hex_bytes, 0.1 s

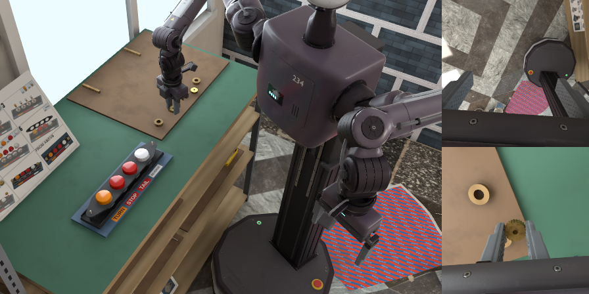R -108 1171 1254, 0 100 0, 71 0 -70, 26. L 282 839 532, 0 100 0, -61 0 79, 110. Base. Camera 1247, 4 74 68, 100 -5 0

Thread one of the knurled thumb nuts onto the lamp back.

73082B7BF801803590D28800800800800800800000800800800
